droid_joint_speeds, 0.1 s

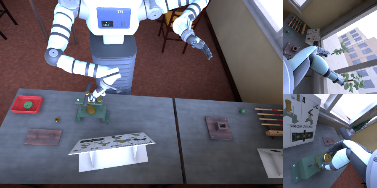R joints 68 30 -80 95 108 -144 -157, 441 -122 235, 0 0 -100, 36 -93 0, 31, tips 13 17 104, 20 61 105, 5 61 105. L joints -13 117 16 138 37 -78 -117, 456 361 617, 94 -29 17, -33 -88 35, 81, tips 13 10 103, 18 -89 104, 3 -89 105. Torso joints 376. Base. Camera 954 -74 1094, -52 21 -83, 18 98 13

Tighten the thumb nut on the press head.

[0.00, 0.01, 0.00, 0.01, 0.00, 0.00, 0.00, 0.62, 0.000, 0.000, 0.000, 0.000, 0.000, 0.000, 0.000, 0.000, 0.000, 0.00, 0.01, 0.01, 0.01, 0.01, -0.01, 0.01, 0.00, 0.000, 0.000, 0.000, 0.000, 0.000, 0.000, 0.000, 0.000, 0.000, 0.000, 0.000, 0.000, 0.00]
